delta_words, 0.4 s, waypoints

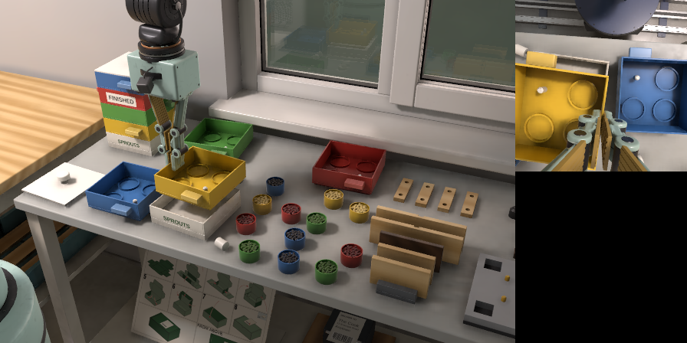R -200 628 1085, -1 100 0, -87 -1 50, 2. Base. Camera 739, -2 52 85, 100 3 0

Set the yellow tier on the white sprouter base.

R left 7 down 2 near 11 tipright 1 close 2 B500500500
